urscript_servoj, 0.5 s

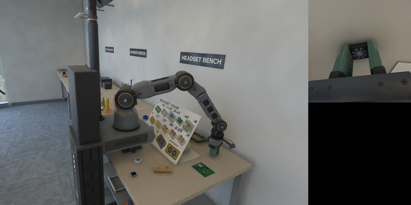R joints 28 65 78 0 37 45, 530 -247 17, 0 0 -100, -95 -31 0, 29. Torso joints 585. Base. Camera -307 -869 610, 51 81 -29, 86 -52 5
servoj([0.4827, 1.1282, 1.3624, -0.0024, 0.6483, 0.7782])
rq_move(176)
set_torso([0.585])
set_base([0.000, 0.000, 0.0000])

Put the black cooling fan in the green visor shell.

servoj([0.4827, 0.9495, 1.4435, -0.0021, 0.7457, 0.7778])
rq_move(184)
set_base([0.000, 0.000, 0.0001])
